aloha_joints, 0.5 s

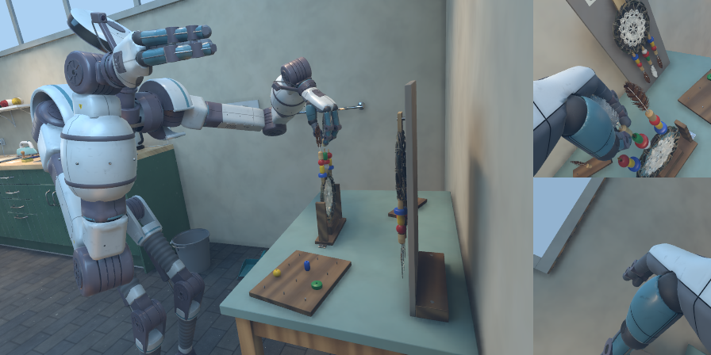R joints 68 14 4 132 19 -82 101, 740 -226 596, 73 68 3, 68 -72 -9, 119, tips 21 -14 152, 30 130 154, 6 130 155. L joints 80 62 -34 119 66 -83 28, 690 306 329, 1 0 -100, -96 26 -1, 1, tips 21 -46 152, 31 -73 155, 6 -62 151. Torso joints 424. Base. Camera 1161 -660 501, -58 77 -25, 81 57 -13
[1.402, 1.082, -0.599, 2.073, 1.145, -1.455, 0.494, 0.01, 0.021, -0.046, 0.152, 0.031, -0.073, 0.155, 0.006, -0.062, 0.151, 1.182, 0.253, 0.073, 2.305, 0.333, -1.434, 1.757, 1.00, 0.021, -0.014, 0.152, 0.030, 0.130, 0.154, 0.006, 0.130, 0.155, 0.424, 0.000, 0.000, 0.000]

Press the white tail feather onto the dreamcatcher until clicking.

[1.391, 1.079, -0.603, 2.080, 1.125, -1.443, 0.502, 0.00, 0.028, -0.059, 0.148, 0.029, -0.057, 0.149, 0.006, -0.062, 0.151, 1.182, 0.253, 0.073, 2.305, 0.333, -1.434, 1.757, 1.00, 0.021, -0.014, 0.152, 0.030, 0.130, 0.154, 0.006, 0.130, 0.155, 0.424, 0.000, 0.000, 0.000]
